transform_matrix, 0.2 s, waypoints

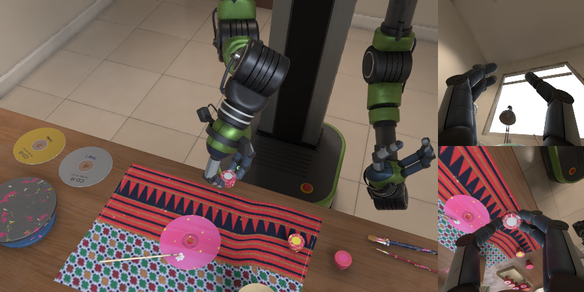R 642 -15 86, -2 1 -100, -91 42 2, 24, tips 0 -21 146, 12 21 146, -12 19 146. L 436 319 93, 9 18 98, 42 -90 12, 47, tips 0 33 146, 12 -31 147, -12 -31 146. Camera 1110 140 702, -64 -24 -73, -36 93 1
right matrix: -0.423 -0.906 -0.021 0.642 -0.906 0.423 0.008 -0.015 0.002 0.022 -1.000 0.086; gripper: 0.024; thumb: 0.000 -0.021 0.146; index: 0.012 0.021 0.146; middle: -0.012 0.019 0.146
left matrix: -0.903 0.418 0.094 0.436 -0.398 -0.900 0.176 0.319 0.159 0.122 0.980 0.093; gripper: 0.047; thumb: 0.000 0.033 0.146; index: 0.012 -0.031 0.147; middle: -0.012 -0.031 0.146

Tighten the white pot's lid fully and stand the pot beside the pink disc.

right matrix: -0.420 -0.907 -0.013 0.652 -0.908 0.420 0.010 -0.031 -0.004 0.016 -1.000 0.059; gripper: 0.009; thumb: 0.000 -0.013 0.143; index: 0.012 0.014 0.144; middle: -0.012 0.012 0.144
left matrix: -0.903 0.418 0.094 0.436 -0.398 -0.900 0.177 0.319 0.159 0.122 0.980 0.093; middle: -0.012 -0.031 0.147
